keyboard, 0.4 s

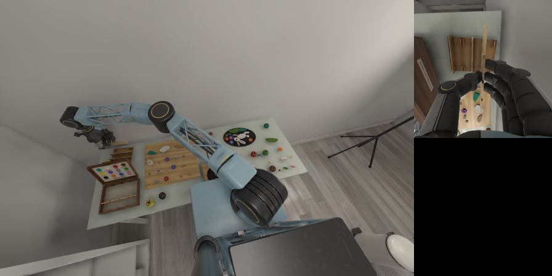R -662 795 472, -2 100 6, -14 -6 99, 0, tips 0 -11 175, 30 9 177, 0 10 178, -30 10 178. Base. Head -12 57. Camera 984, 0 84 54, 100 0 0

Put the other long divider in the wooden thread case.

> d27 r53 s71 i1 q2
